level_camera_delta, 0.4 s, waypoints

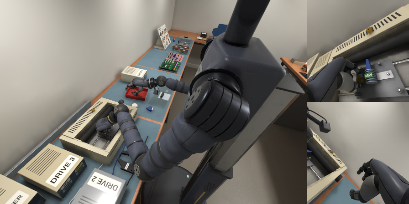R -97 584 805, -56 82 11, -83 -56 -2, 32, tips 15 14 124, 15 79 125, 6 43 74, -10 41 66, -21 39 59. L -215 702 541, 0 100 0, 100 0 0, 0, tips 5 -34 125, 26 -52 125, 6 -45 70, -10 -40 63, -21 -40 57. Base. Camera 764, 6 63 77, 100 -10 0

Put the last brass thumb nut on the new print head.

R500500500500500500501t500500500m500500499r500500500l500500500 L498500499500500500507t499505500i499491501m500500500r500500500l500499500 B500500500
